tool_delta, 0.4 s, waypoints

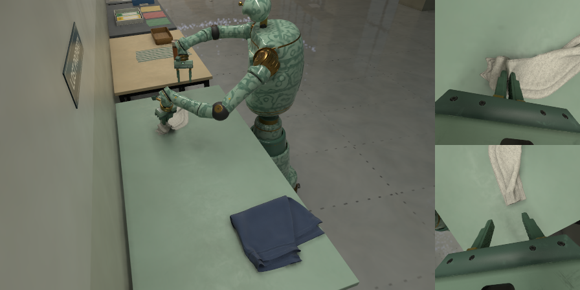R -232 818 1670, -1 94 -34, -100 0 2, 60. L -327 920 1365, -24 94 25, 73 0 68, 6. Base. Camera 1791, -2 63 78, 100 3 0

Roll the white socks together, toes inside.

R500500500 L521522450496499509501 B500500500
